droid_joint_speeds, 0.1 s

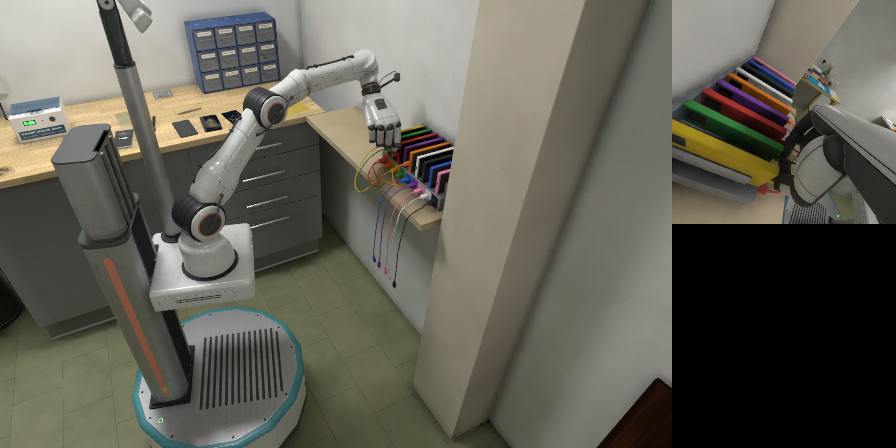R joints -34 42 50 -82 126 68, 678 245 987, 6 -3 -100, 17 -99 4, 0, tips 23 54 154, 27 77 157, 10 64 89, -15 61 79, -31 59 72. Torso joints 392. Base. Camera 271 -1059 1728, 13 78 -61, 98 -18 -1

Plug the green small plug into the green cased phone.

[0.00, 0.00, 0.01, 0.01, -0.01, 0.01, 1.00, 0.000, 0.000, 0.000, 0.000, 0.000, 0.000, 0.000, 0.000, 0.000, 0.000, 0.000, 0.000, 0.000, 0.000, 0.000, 0.000, 0.000, 0.000, 0.00]
